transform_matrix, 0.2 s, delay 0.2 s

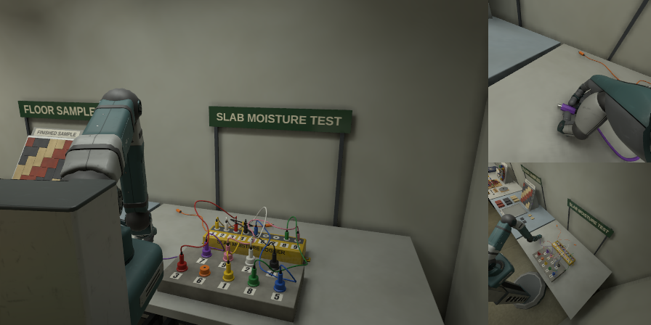R 583 156 2, 11 40 -91, 96 -26 0, 7, tips 17 30 107, 18 61 108, 7 43 74. Base. Camera -420 -315 597, 96 9 -25, 9 -100 0
matrix: 0.241 0.965 0.108 0.583 0.880 -0.264 0.395 0.156 0.410 0.000 -0.912 0.002; gripper: 0.007; thumb: 0.017 0.030 0.107; index: 0.018 0.061 0.108; middle: 0.007 0.043 0.074
base: 0.000 0.000 0.000

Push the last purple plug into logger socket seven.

matrix: 0.241 0.964 0.108 0.583 0.880 -0.265 0.394 0.156 0.409 0.000 -0.912 0.002; gripper: 0.000; thumb: 0.018 0.035 0.107; index: 0.019 0.054 0.108; middle: 0.007 0.044 0.073
